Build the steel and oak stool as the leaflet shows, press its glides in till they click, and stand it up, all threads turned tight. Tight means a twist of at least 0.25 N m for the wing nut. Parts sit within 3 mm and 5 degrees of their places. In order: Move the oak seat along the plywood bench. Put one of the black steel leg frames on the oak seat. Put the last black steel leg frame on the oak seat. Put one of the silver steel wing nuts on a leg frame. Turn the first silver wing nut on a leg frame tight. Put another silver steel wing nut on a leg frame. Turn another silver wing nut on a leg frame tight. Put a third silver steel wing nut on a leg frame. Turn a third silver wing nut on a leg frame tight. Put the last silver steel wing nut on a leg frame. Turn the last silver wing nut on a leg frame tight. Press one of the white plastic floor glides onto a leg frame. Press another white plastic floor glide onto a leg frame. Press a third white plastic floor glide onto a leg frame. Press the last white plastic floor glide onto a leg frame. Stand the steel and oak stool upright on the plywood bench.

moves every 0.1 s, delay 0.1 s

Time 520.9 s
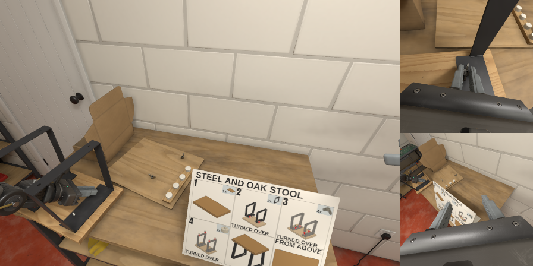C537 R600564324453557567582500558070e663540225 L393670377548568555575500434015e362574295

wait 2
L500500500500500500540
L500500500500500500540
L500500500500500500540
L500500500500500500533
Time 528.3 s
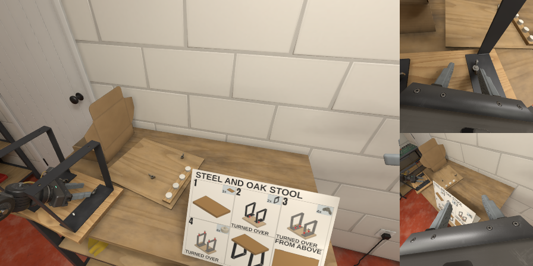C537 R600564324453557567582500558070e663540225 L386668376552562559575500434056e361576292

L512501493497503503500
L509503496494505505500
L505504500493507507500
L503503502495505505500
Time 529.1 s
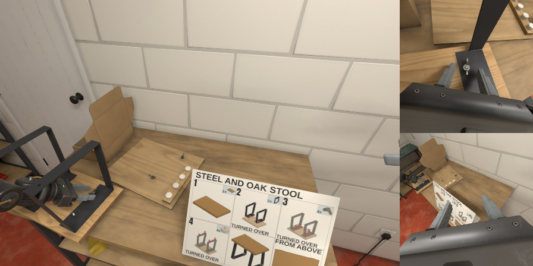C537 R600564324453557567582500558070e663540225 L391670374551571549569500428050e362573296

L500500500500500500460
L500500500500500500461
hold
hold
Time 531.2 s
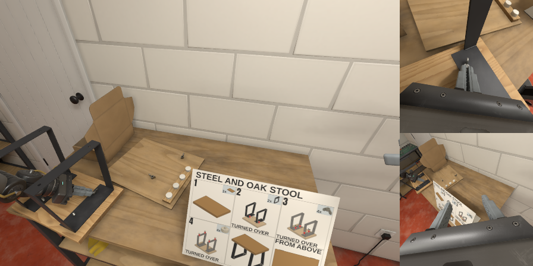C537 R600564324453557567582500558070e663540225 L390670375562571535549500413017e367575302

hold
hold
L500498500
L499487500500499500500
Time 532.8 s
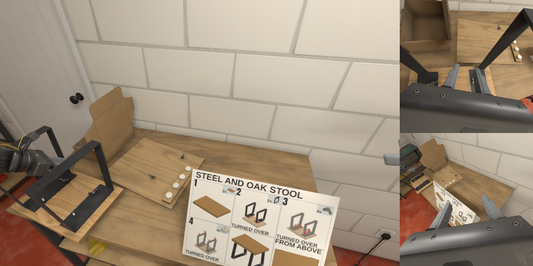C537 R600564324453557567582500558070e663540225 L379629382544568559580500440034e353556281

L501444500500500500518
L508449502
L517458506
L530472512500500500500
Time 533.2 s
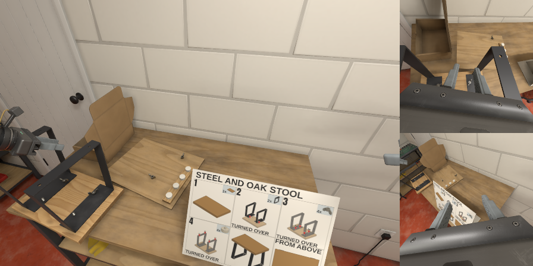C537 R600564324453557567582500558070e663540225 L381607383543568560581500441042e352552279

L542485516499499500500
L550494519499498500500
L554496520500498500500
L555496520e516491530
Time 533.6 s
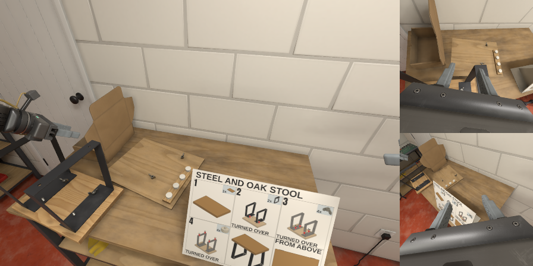C537 R600564324453557567582500558070e663540225 L398601390542568560582500442052e356550288

L553497519500498500500e519490532
L553496519e521490532
L554497519500498500500e525491534
L554496520
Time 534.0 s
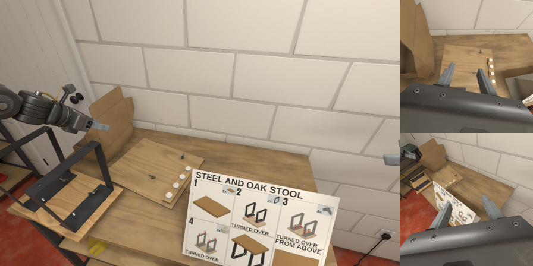C537 R600564324453557567582500557070e663540225 L421599398541568561583500444052e366545303

L554496519500498500500
L553497519
L553497519501498500500
L554497519
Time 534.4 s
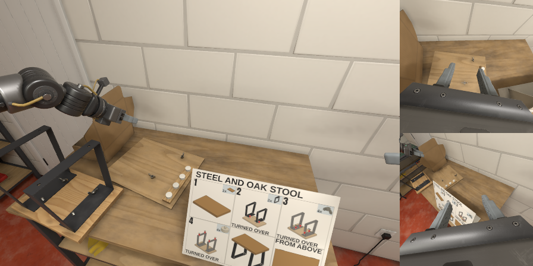C537 R600563324453557567582500557070e663540225 L444598406539568562584500446052e380542317

L554496519500498500500
L554496519e546493529
L551497519500498500500e546493525
L541497515
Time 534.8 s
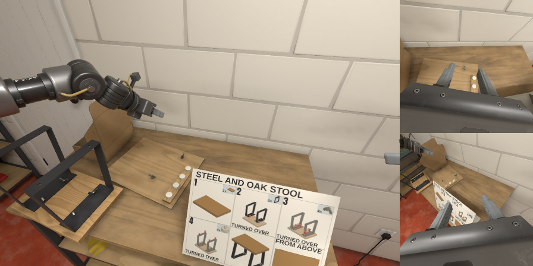C537 R600564324453557567582500557070e663540225 L467596415538568563586500448052e399540330

L528498509
L514498504
L503499501
hold
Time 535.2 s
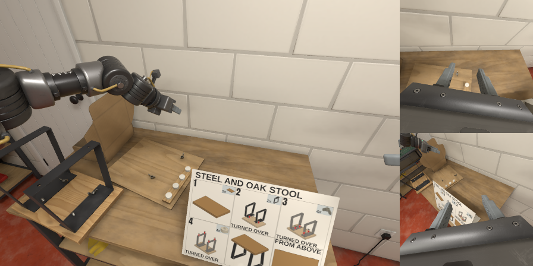C537 R600564324453557567582500558070e663540225 L477596419537568563586500449052e406540333

hold
B501500500
B510500500
B524500500
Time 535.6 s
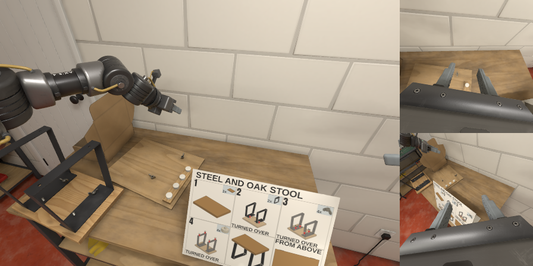C537 R600564324453557567582500558070e664540226 L477596419537568563586500449052e407540335

B534500505
B534501511
B524501510
hold
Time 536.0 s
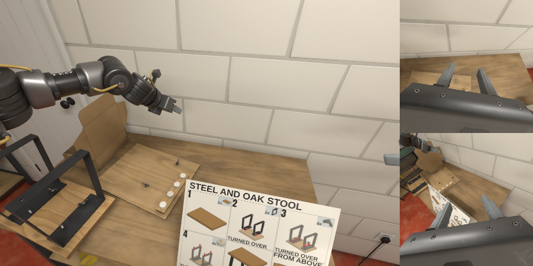C537 R600565324453557567582500557070e662540225 L477597418537569563586500449052e405540332

hold
hold
hold
hold
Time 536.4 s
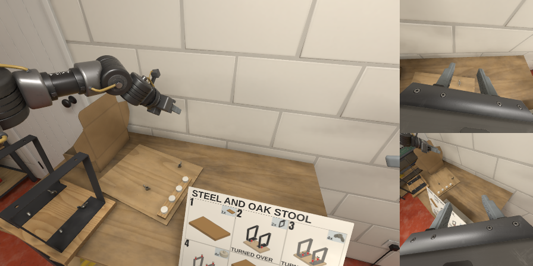C537 R600564323453557567582499558070e664541224 L477595418537568563586500449052e406540332

hold
hold
hold
hold
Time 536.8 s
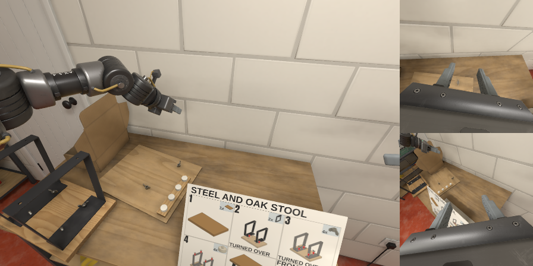C537 R600565324453558567582500558070e663540223 L477597418537569563586500449052e406540331

hold
L499507495 B500500500
L498523501500499500500
L498541504
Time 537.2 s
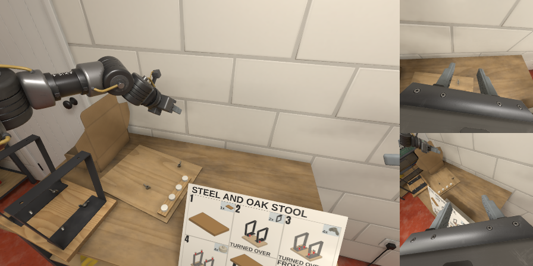C537 R600564324453557567582499557070e663541227 L477598419537568564586501449052e406543335

L499550503
L498554499
L499551498
L500552498
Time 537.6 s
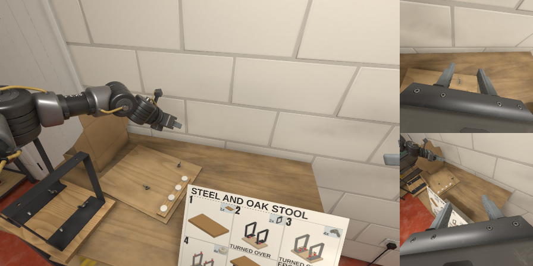C537 R600564324453557567582500558070e663540225 L476619419536568563587500450052e407556334

L501553500
L500555501e509531500
L500555501e513532500
L500554500e515533499
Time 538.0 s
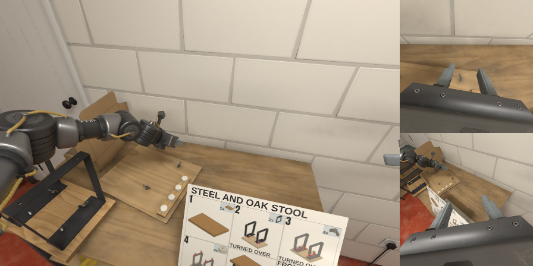C537 R600564324453557567582500557070e663540225 L476642419536568563587500450052e411569335

L499551499
L500540499
L500528499
L500515500
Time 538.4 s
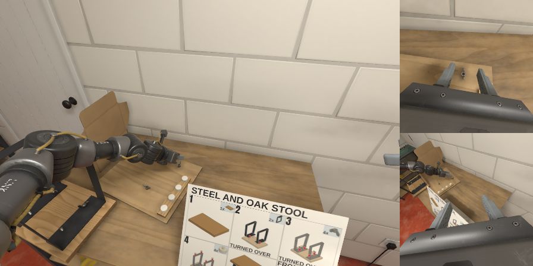C537 R600564324453557567582500558070e663540225 L476661419537568563587500450052e417581334

hold
L500499500
hold
R500500500
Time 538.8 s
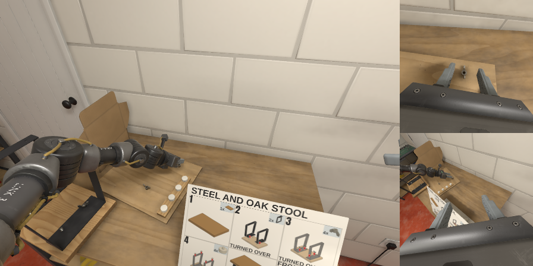C537 R600564324453557567582500558070e663540225 L476664419536568564587500450052e417582334

hold
hold
hold
L501509503
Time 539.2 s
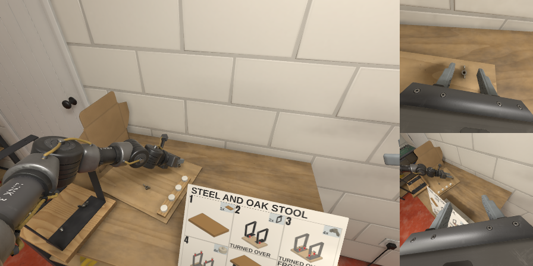C537 R600564324453557567582500558070e663540225 L476664419536568564587500450052e417582334

L503518506
L504522506
L504520505
L502517503
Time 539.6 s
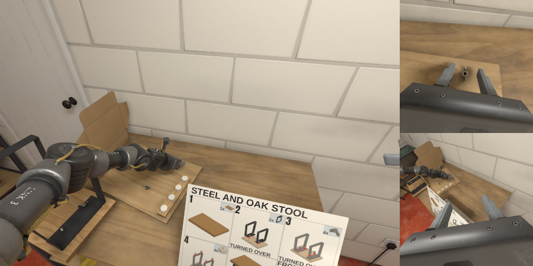C537 R600564324453557567582500558070e663540225 L478672421537568563586500450052e425589333

L500512501
L499507499
hold
L500500500
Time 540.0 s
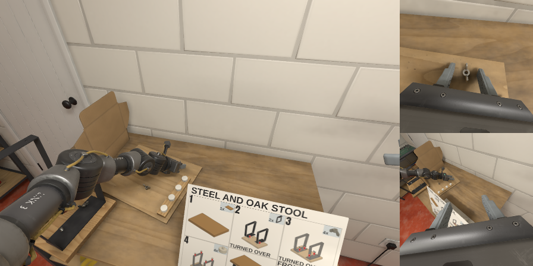C537 R600564324453557567582500558070e663540225 L478676421537568564587500450052e427592332

L500500500500499500460
L500500500500499500460
L500500500500500500460
L500499500500500500465
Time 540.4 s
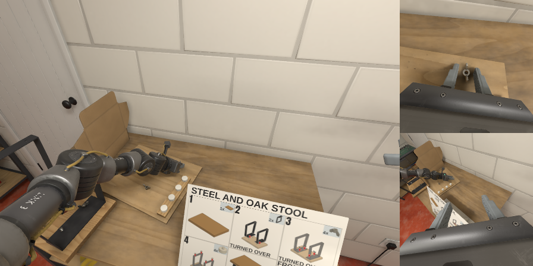C537 R600564324453557567582500558070e663540225 L478676422536568564587500450020e427592332

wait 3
L500500500
hold
hold
L500488500
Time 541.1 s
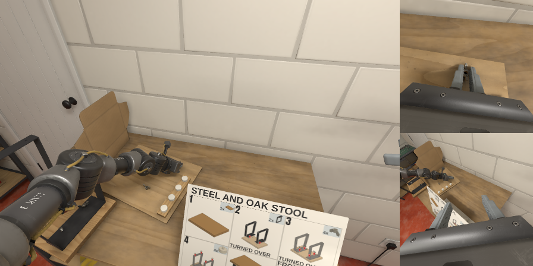C537 R600564324453557567582500558070e663540225 L478675422536568564587500451014e427592332

L500475500
L499459500
L499450498
L499445498
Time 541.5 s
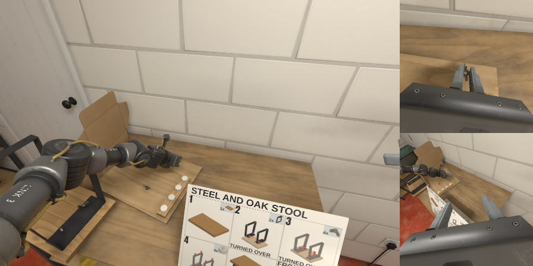C537 R600564324453557567582500558070e663540225 L478660421536568564587501451014e419581334

L499444498
L499444498e482461502
L499444498e487461502
L499445499e487463499
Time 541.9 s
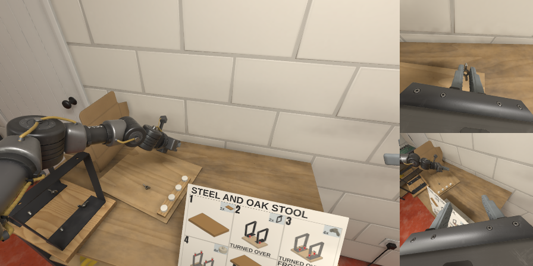C537 R600564324453557567582500558070e663540225 L477637420536568564587501451014e411564335

L500444499e490466499
L499445498e492467498
L499444498e494465497
L496447498
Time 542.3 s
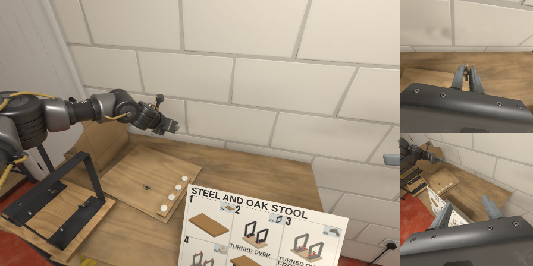C537 R600564324453557567582500558070e663540225 L477613420536568564587500451014e407550334

L492452496
L482464493500499500500
L469477489500498500500
L457489485500497500500
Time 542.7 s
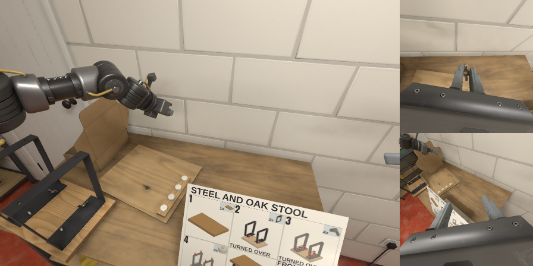C537 R600564324453557567582500558070e663540225 L469597417535568565588501452014e399541330

L449497483500497499500
L446500482500496499500
L446501482500496500500
L447500482499496501500e463501470
